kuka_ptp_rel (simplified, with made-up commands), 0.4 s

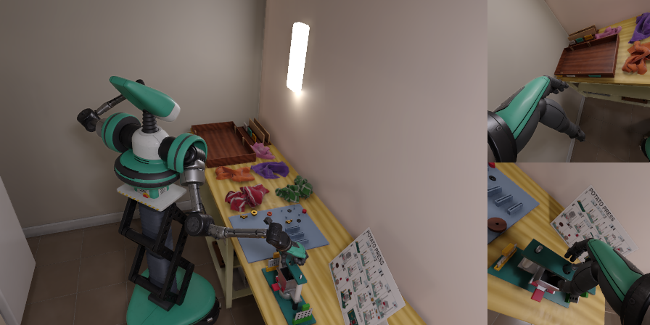R joints -39 26 97 84 62 -82 -39, -39 -750 1020, -2 0 -100, 75 -66 -2, 51, tips 15 14 125, 24 80 126, 7 80 125, -10 40 66, -21 40 59. L joints 30 80 0 129 78 -90 38, 394 314 1250, 0 0 -100, -100 0 0, 96, tips 15 12 123, 21 -106 124, 4 -106 125, -13 -107 122, -28 -104 102. Torso joints 389. Base. Camera -960 -1010 2044, 75 41 -52, 50 -86 4

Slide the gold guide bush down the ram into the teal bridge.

R: PTP_REL {A1 -2.58, A2 1.90, A3 3.56, A4 4.75, A5 1.32, A6 -5.42, A7 5.06}
R: GRIP(50.5)
R: SET_little({little_x 0.4, little_y -1.1, little_z 1.5})
L: PTP_REL {A1 -0.15, A2 0.02, A3 0.11, A4 -0.04, A5 0.00, A6 0.05, A7 -0.05}
